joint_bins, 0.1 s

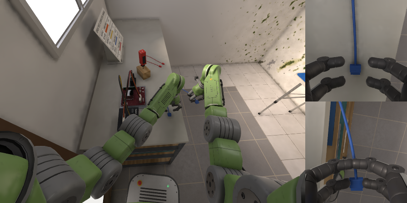R joints 5 16 61 19 147 110 -151, 631 -233 917, 10 4 -99, 35 -94 0, 0, tips 19 -9 129, 18 0 130, -18 17 130, -18 -18 130. L joints -29 22 43 31 140 119 -90, 552 -66 890, 0 0 -100, 18 -98 0, 34, tips 18 25 130, 18 -25 130, -18 -25 131, -18 25 131. Torso joints 752. Base. Camera 107 5 1588, 58 5 -82, 9 -100 0

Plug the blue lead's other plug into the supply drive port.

128 128 128 128 128 128 128 0 128 128 128 128 128 128 128 128 128 128 128 128 128 129 125 128 130 124 130 68 128 128 128 128 128 128 128 128 128 128 128 128 128 128 128 128
